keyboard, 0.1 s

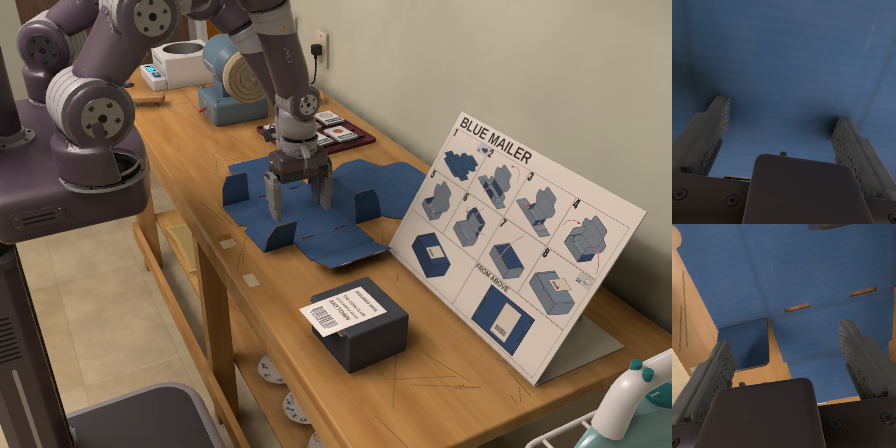R -67 645 1128, 0 100 0, 89 0 45, 94. L -87 710 1262, 0 100 0, -89 0 -46, 93. Base. Camera 724, 0 52 86, 100 0 0

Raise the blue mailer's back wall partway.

R> d8 w4
